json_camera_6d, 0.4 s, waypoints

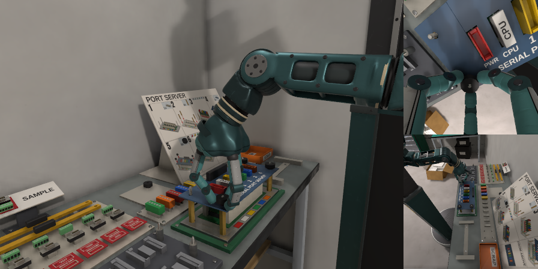R 42 121 503, 3 97 22, 99 0 -16, 27, tips 0 -21 151, 17 10 151, -21 12 152. Base. Camera 320, -3 -98 -22
{"arm": {"position": [0.042, 0.121, 0.503], "rotation": [0.159, -0.224, 0.962, 0.987, 0.004, -0.163], "gripper": 0.027, "thumb": [0.000, -0.021, 0.151], "index": [0.017, 0.010, 0.151], "middle": [-0.021, 0.012, 0.152]}, "base": [0.000, 0.000, 0.000]}

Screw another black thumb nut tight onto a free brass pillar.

{"arm": {"position": [0.041, 0.121, 0.502], "rotation": [-0.606, -0.161, 0.779, 0.795, -0.160, 0.585], "gripper": 0.027, "thumb": [0.000, -0.020, 0.151], "index": [0.017, 0.010, 0.151], "middle": [-0.020, 0.012, 0.153]}, "base": [0.000, 0.000, 0.000]}
